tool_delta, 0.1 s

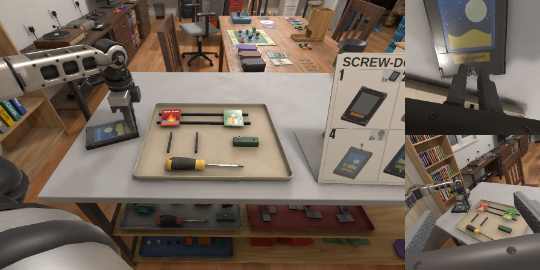R 277 -9 133, -66 15 74, 75 5 66, 110. L -224 397 491, 0 100 0, -7 0 100, 16. Base. Head 34 43. Camera 431, 0 68 73, 100 0 0

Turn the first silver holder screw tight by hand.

L500500500500500445484 B500500500 E500500
